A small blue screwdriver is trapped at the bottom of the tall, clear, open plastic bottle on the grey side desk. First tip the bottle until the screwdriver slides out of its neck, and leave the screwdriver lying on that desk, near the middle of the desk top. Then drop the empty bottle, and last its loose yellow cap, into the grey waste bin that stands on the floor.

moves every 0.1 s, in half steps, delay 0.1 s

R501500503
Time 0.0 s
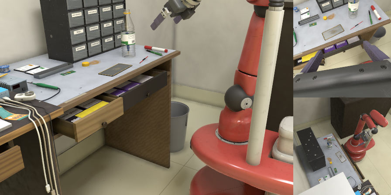C523 R509544518449567554570495571110e605531537

R499502506
R495506513501502503500
R487514525503504504500
R480522539504504505500
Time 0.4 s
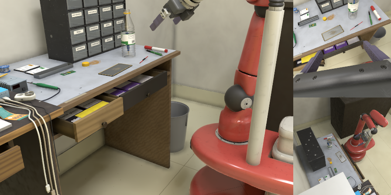C523 R508546520449566555571496571110e605532537

R471532557507506508500
R463540573508508511497
R454546584511512513500
R450548593515514514494
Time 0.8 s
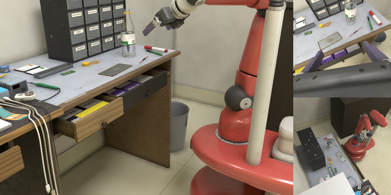C523 R501553533448559562575496566107e607532537

R447546599519516516500
R445542602522518518492
R447538599524518519500
R450530593526520520494
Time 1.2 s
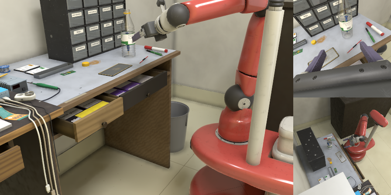C523 R489563554451543576583497556093e603531535

R459522580524518519500
R465516563520514515500
R476510546515510510500
R485506528510508507500
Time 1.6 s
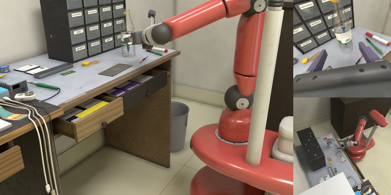C523 R480568570457524587589499545087e590530533

R494502515504504505500
hold
hold
hold
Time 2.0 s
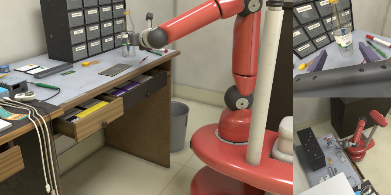C523 R479569573458520589591500542087e585530534

hold
hold
hold
R504498502
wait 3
R501500507
R499502515500500500497
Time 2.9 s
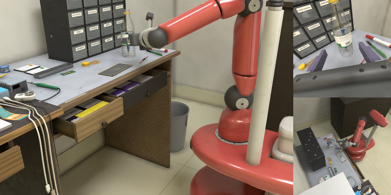C523 R479569573458520589591500542087e586530534

R495506527
R489508539500500500497
R482510549
R479510554500500500496
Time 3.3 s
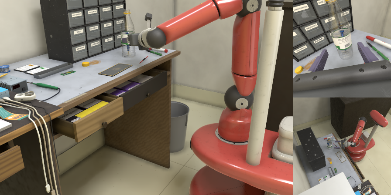C523 R477570579459521589591500542081e584530534

R477510558
R477512558499500502497
R477512553
R482508545502500501496
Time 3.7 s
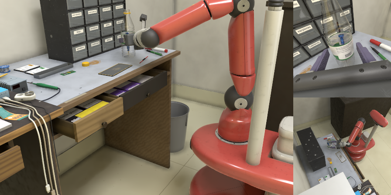C523 R472573591459521589591500542074e578530536

R488504532
R493502519500498500496
R498500508
R501498503500500500496
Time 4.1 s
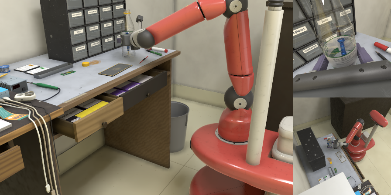C523 R468575599459520589591500542066e574531537

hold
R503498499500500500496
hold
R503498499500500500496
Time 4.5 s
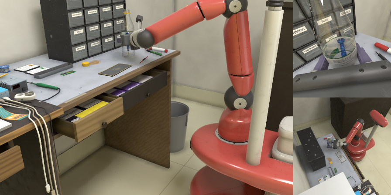C523 R468575599459520589591500542063e573531537

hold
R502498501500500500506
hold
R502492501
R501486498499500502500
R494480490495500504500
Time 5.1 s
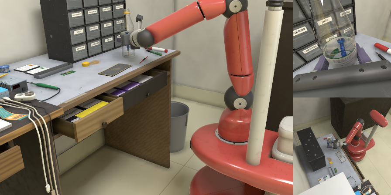C523 R468574599459520589591500542062e574531537

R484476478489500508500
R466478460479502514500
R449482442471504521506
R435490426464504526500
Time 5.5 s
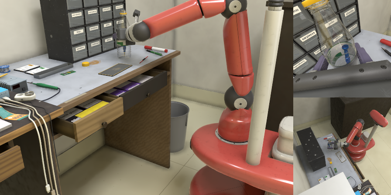C523 R462569592458527586591512541065e573531537

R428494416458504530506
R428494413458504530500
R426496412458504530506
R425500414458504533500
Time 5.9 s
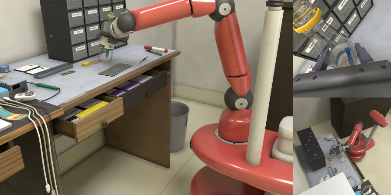C523 R446568574453543577586542529068e562533536

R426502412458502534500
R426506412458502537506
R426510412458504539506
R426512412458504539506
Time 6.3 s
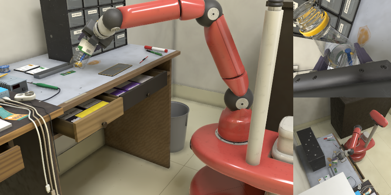C523 R429570555442552563571570508064e551537534

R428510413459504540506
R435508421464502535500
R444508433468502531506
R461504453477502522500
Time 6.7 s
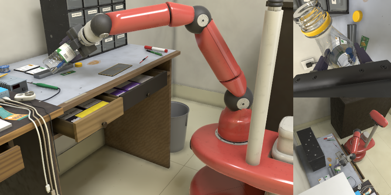C523 R414573537430551550550585483064e540542531

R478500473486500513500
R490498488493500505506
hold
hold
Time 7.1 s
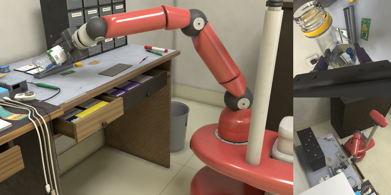C523 R409574531426550546542587474063e536545529

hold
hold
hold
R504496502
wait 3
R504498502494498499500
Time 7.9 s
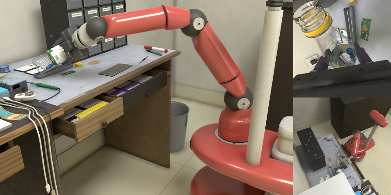C523 R409574531426550546543587474063e536545529

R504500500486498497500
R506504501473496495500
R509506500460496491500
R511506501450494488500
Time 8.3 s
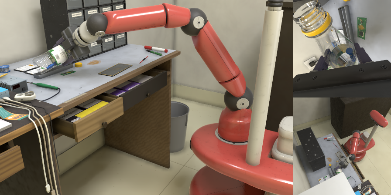C523 R409575531427558536546581463063e537544532

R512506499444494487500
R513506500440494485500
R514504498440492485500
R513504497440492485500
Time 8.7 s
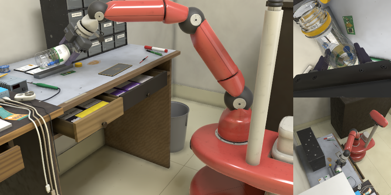C523 R412576531433575505555553436063e537545542

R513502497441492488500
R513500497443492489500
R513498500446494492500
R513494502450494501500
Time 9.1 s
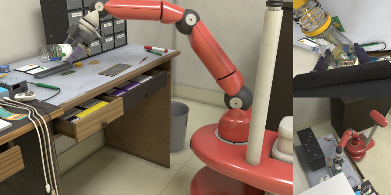C523 R414577530441574468563517424063e535548554

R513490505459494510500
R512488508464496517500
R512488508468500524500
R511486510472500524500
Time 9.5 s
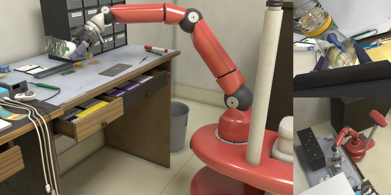C523 R416575532437555446565499424063e539549567

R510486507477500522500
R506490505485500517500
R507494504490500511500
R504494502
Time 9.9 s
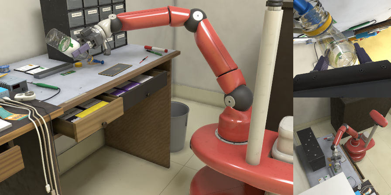C523 R417573533430537439564497424063e546551578

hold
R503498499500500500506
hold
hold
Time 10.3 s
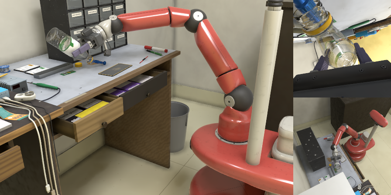C523 R418573533429535439564497424063e546551579

hold
R499498497
R495500493501500498500
R489502487504500497500
R485504481506500496500
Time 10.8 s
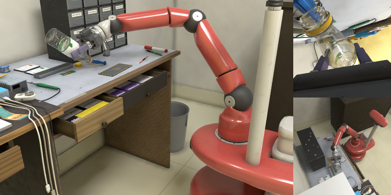C523 R416573532430536439564497424063e545552579

R478506473505500494500
R474510468505500494500
R472508463507500495500
R474504462507500495500
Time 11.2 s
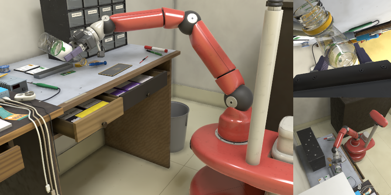C523 R411576526431542441565497424063e539552573

R487498469507500495500
R505494482507500495500
R532490503508498493500
R556492522510496489500
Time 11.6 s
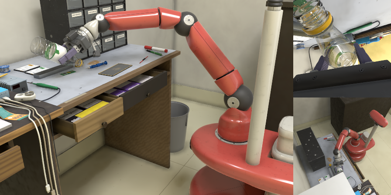C523 R409576520434549443565499424063e534552565

R581494544511494488500
R598498559514492487500
R607500568514492485500
R610500570515492483500
